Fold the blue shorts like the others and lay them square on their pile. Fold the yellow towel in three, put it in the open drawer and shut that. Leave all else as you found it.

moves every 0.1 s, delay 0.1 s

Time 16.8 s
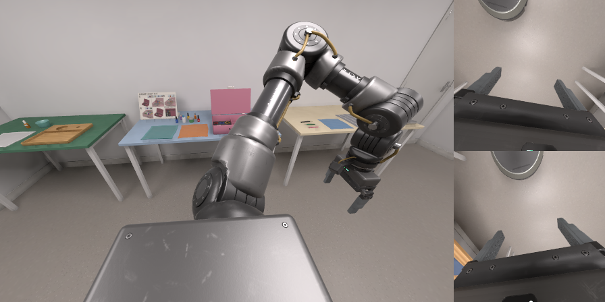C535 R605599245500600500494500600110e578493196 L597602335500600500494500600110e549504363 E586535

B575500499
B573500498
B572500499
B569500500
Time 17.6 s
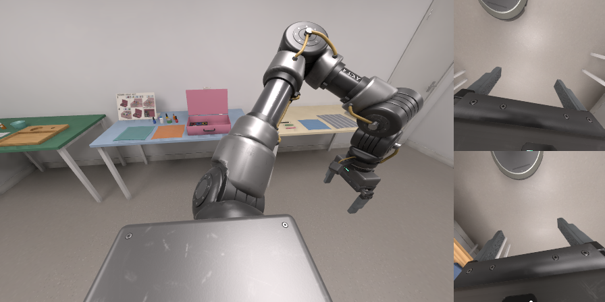C535 R605599245500600500494500600110e577493196 L597602335500600500494500600110e548504363 E586535

B555500501
B552500500
B548500500
B544500500
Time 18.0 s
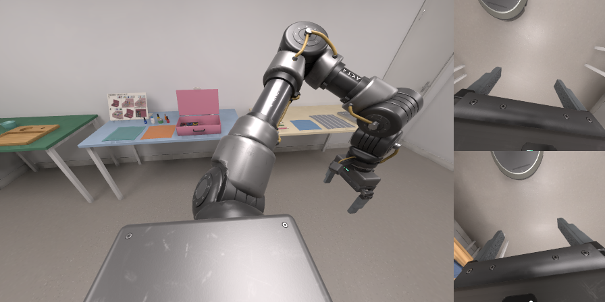C535 R605599245500600500494500600110e577493196 L597602335500600500494500600110e548504363 E586535

B540500500
B536500500
B532500500
B527500500
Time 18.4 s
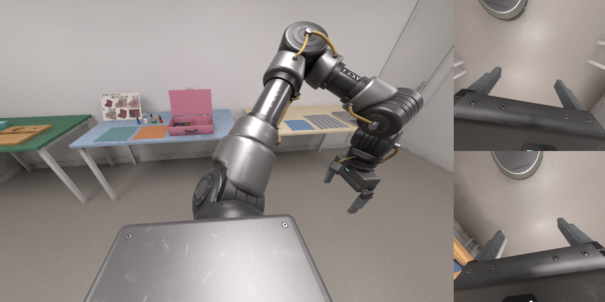C535 R605599245500600500494500600110e577493196 L597602335500600500494500600110e548504363 E586535

B522500500
B517500500
B513500501
B508500500
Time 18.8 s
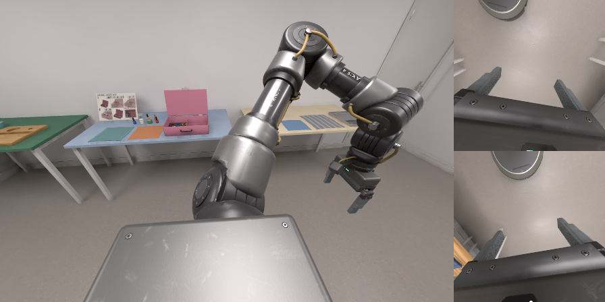C535 R605599245500600500494500600110e577493196 L597602335500600500494500600110e548504363 E586535

hold
B502500496
B505500491
B509500483
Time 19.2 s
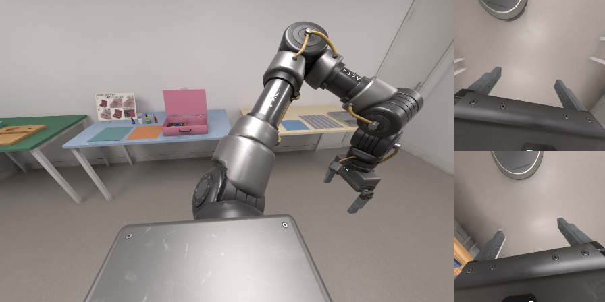C535 R605599245500600500494500600110e577493196 L597602335500600500494500600110e548504363 E586535

B513500475
L504501498 B516500468
R502501498 B520500462
B524499456
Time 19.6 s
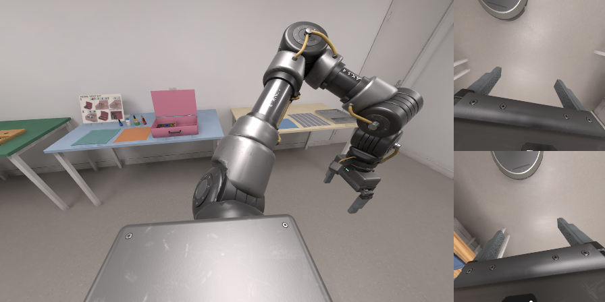C535 R605599244500600500494500600110e577493196 L597602335500600500494500600110e549504363 E586535

B527499449
B529499444
B532498439
R501500499 L501500499 B536498433
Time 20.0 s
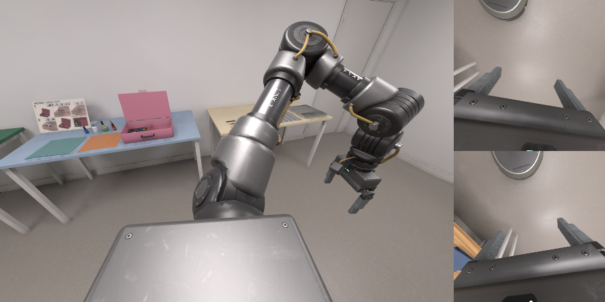C535 R605599244500600500494500600110e578493196 L597602334500600500494500600110e549504363 E586535

B538498430
B540497425
B542497420
L501499498 B543497419
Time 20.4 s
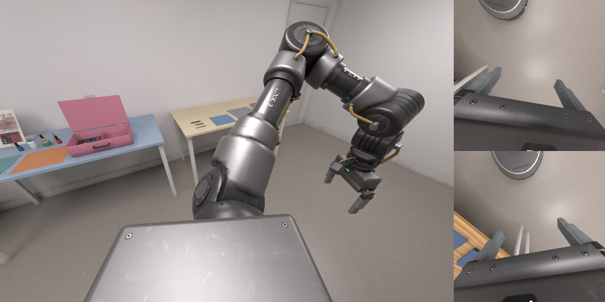C535 R605599244500600500494500600110e577493195 L597602334500600500494500600110e549504362 E586535

R500500498 B544497417
B546496413
B546496413
L500500498 B547496413
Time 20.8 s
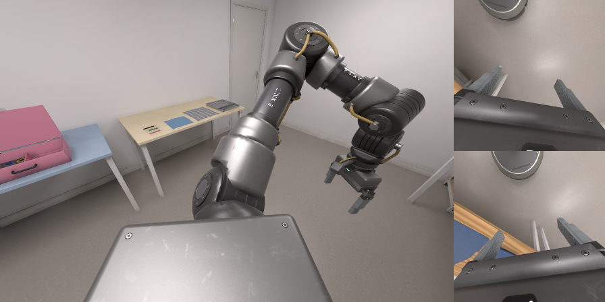C535 R605599244500600500494500600110e577493195 L597602334500600500494500600110e549504362 E586535

B546496414
B546496415
B545496417
B544496418
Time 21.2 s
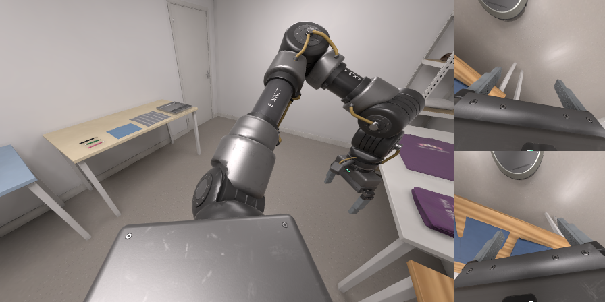C535 R605599244500600500494500600110e577493195 L597602334500600500494500600110e548504363 E586535

B543496420
B542496422
B540497428
B537497432
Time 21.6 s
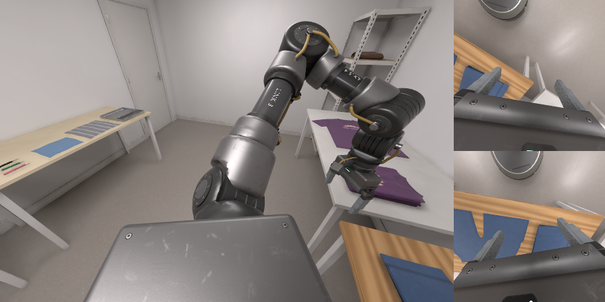C535 R605599244500600500494500600110e577493196 L597602334500600500494500600110e549504363 E586535

B535497435
B532497439
B530498446
L499499500 B527498453
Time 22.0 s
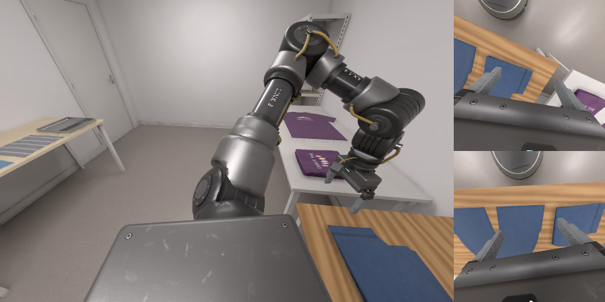C535 R605599244500600500494500600110e577493196 L597602334500600500494500600110e549504363 E586535

B523498458
B519498463
R498499501 L497499500 B516498469
B513499476
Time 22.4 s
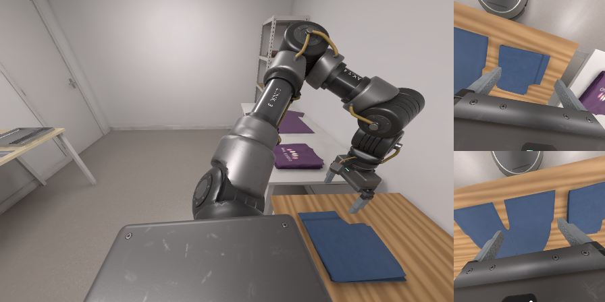C535 R605599244500600500494500600110e577493196 L597602335500600500494500600110e548504363 E586535

B509499484
R499500501 L498500501 B505499490
L498500502
hold
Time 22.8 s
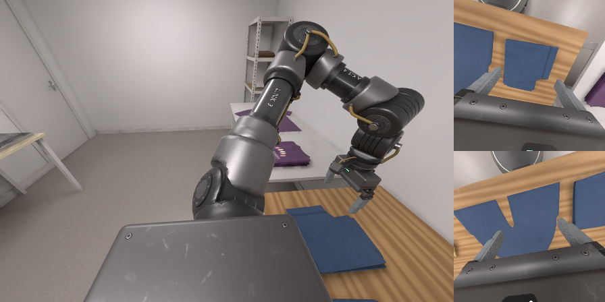C535 R605599245500600500494500600110e577493196 L597602335500600500494500600110e548504363 E586535

hold
hold
hold
hold
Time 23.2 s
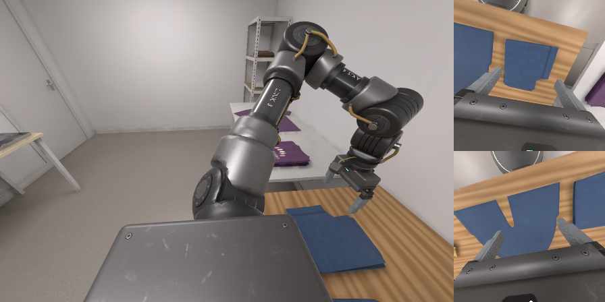C535 R605599245500600500494500600110e578493196 L597602335500600500494500600110e549504363 E586535

hold
hold
B500500500
E489502
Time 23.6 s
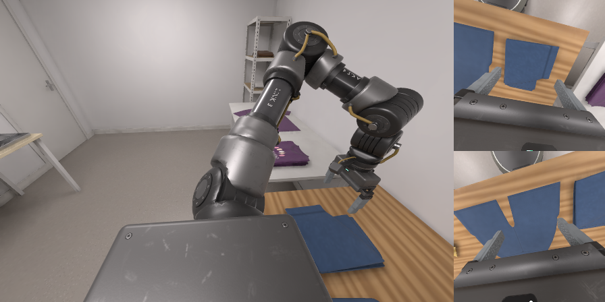C535 R605599245500600500494500600110e577493196 L597602335500600500494500600110e548504363 E586535

E467506
E435511
E403516
E375520
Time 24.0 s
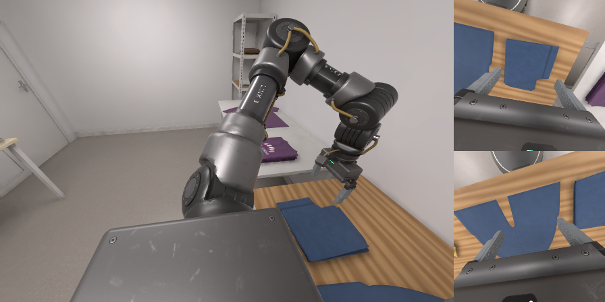C536 R603599256500600500483500599110e581492204 L585602344500600500483500599110e534504367 E580536

E354523
E343525
E341525
E350524
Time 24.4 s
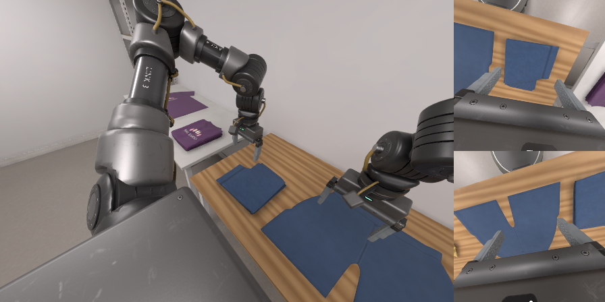C541 R575597306500600500432500574110e584491251 L512600371500600500432500574110e456502363 E547541

E367521
E394517
E427512
hold
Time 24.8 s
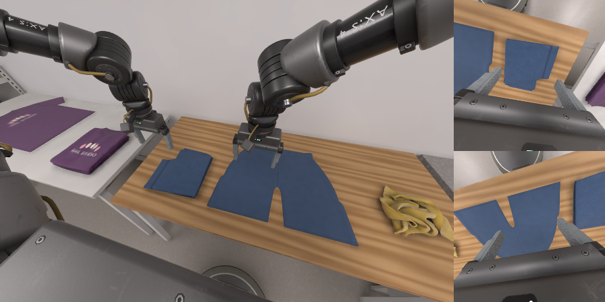C546 R522595334500600500403500524110e560489293 L433598353500600500403500523110e392501315 E513547

hold
hold
hold
hold
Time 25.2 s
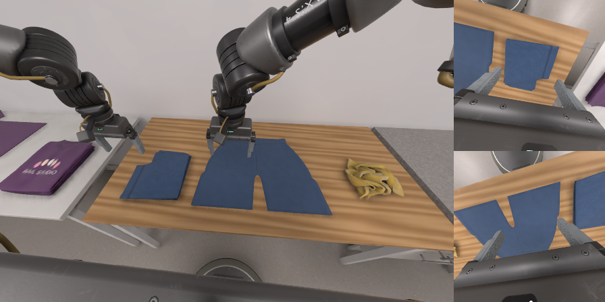C548 R508595336500600500400500510110e551489301 L417598342500600500400500510110e382500299 E505548

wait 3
R500500499500502500500
R500501498500504500500
R500503497500508500500
R500504496499512500500
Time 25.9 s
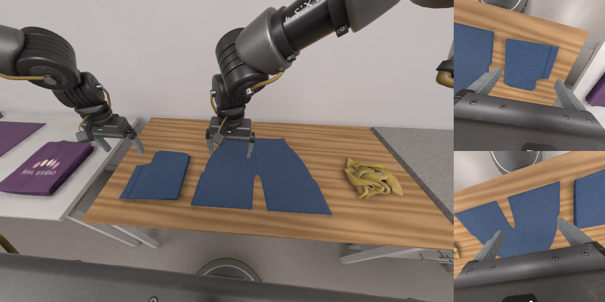C548 R508595336500600500401500513110e551489301 L417598342500600500400500510110e382500299 E505548

R500505495499516500500
R500505493499519500500
R500506492499522500500
R501507491499526499500
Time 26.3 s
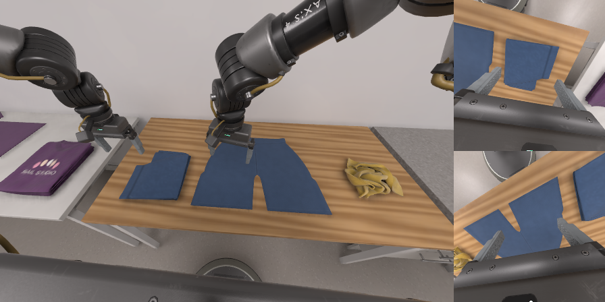C548 R508597333500600499406500534110e552490302 L417598342500600500400500510110e382500299 E505548

R501508490499529499500
R501508489499531499500
R500508488499534499500
R501508488499536499500
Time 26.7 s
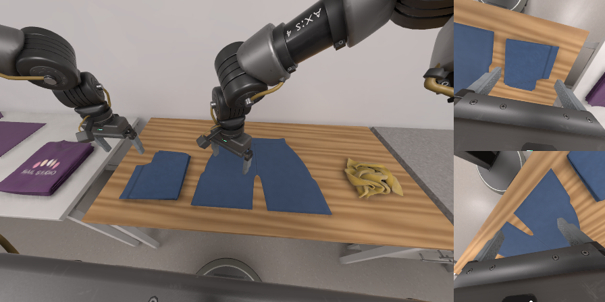C548 R508600330500600497426502568110e555493305 L417598342500600500400500510110e382500299 E505548

R501508488500537498500
R501508488500539498500
R502507487500540498500
R502506488500541499500
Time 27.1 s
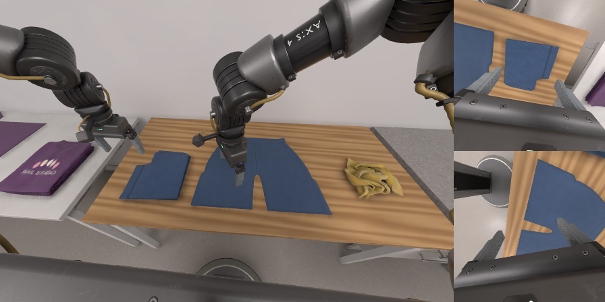C548 R508603325501600497468504595110e556496308 L417598342500600500400500510110e382500299 E505548

R503506488500542499500
R502506489500541499500e509513510
R503505489500541498500e508514510
R503504490501540498500e508513509
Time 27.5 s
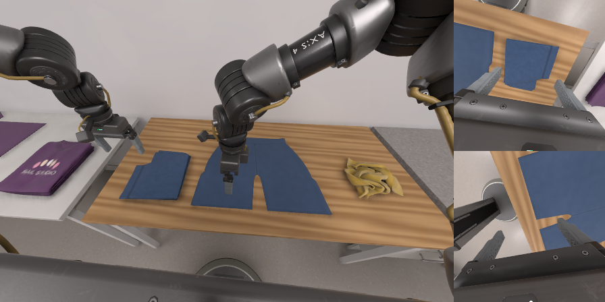C548 R509606321501600496522504597110e560500312 L417598342500600500400500510110e382500299 E505548

R503504491501539498500e507512508
R503503492501538499500e507512508
R503502493501536499500e507511507
R503502493501534499500e506510506
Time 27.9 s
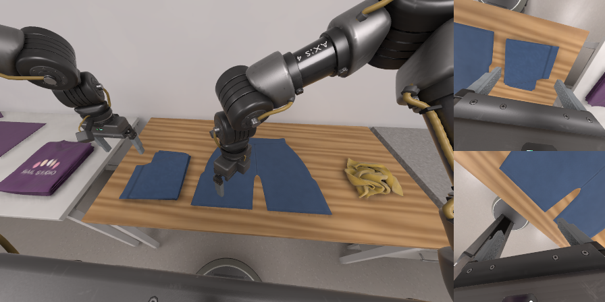C548 R510607317501600497568502574110e563505315 L417598342500600500400500510110e382500299 E505548

R503502494501532499500e505510506
R503502495501530500500e506509505
R503501496502527500500e506508505
R502501496502524500500e505508504
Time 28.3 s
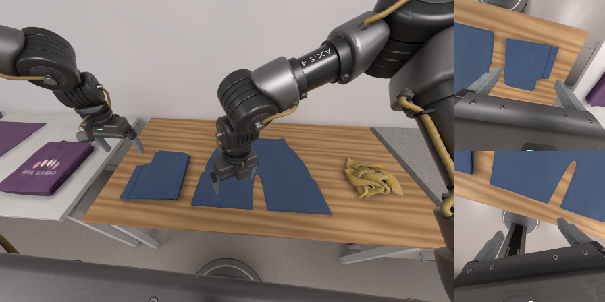C548 R511608315500600498592500540110e565509317 L417598342500600500400500510110e382500299 E505548

R502500497501520500500e503507503
R502501498500517500500
R501500498500513500500
R501500499501509500500
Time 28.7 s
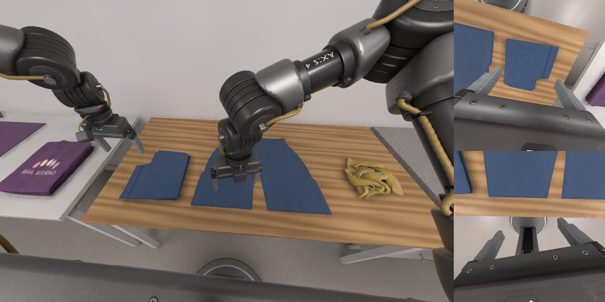C548 R512608314500600499599500515110e567512318 L417598342500600500400500510110e382500299 E505548

R501500499501506500500
hold
hold
hold
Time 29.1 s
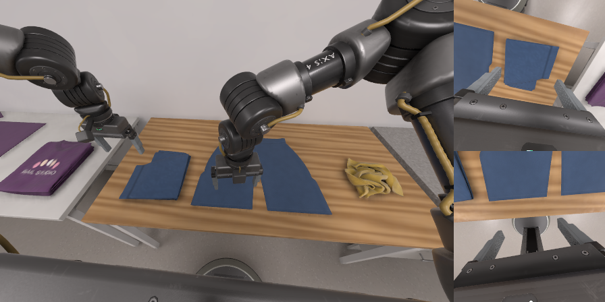C548 R512608314500600500600500508110e567512319 L417598342500600500400500510110e382500299 E505548

hold
L499499500
L496498501501500500500
L492497501502500499500
L487495502503500498500
L483494502504499498500e487500484
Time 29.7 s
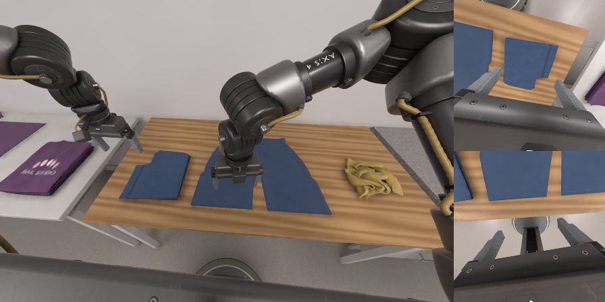C548 R512608314500600500600500508110e567512318 L415597343501600502400501510110e380500298 E505548

L480493502504499498500e486499481
L478493502505500497500e484501478
L475493502506500497500e479505475
L472493501507500496500e478507472
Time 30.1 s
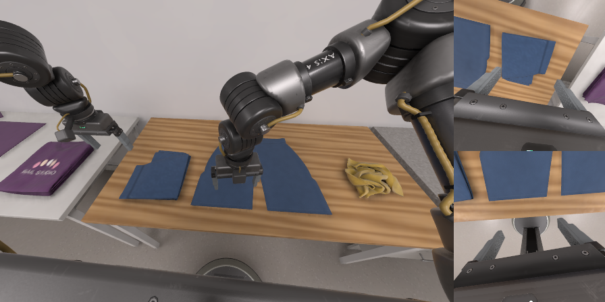C548 R512608314500600500600500508110e567512319 L408595344504600507401504510110e375501291 E505548

L471494500507501496500e476510470
L470497499508501495500e475515468
L472500498508502495500e474519467
L473503498509502494500e474524466
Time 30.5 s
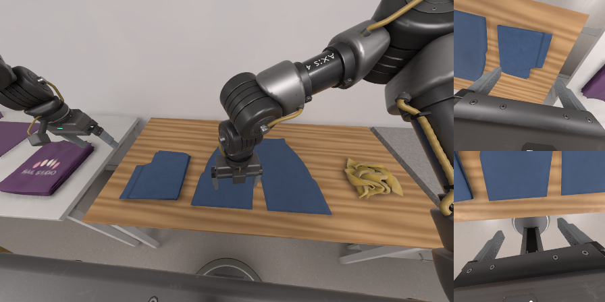C548 R512608314500600500600500508110e567512319 L397593344511598517401509511110e365505280 E505548

L476505498509504494500e474529467
L479509499510505493500e475535469
L484514500510506493500e477540473
L491518503510507492500e479544477
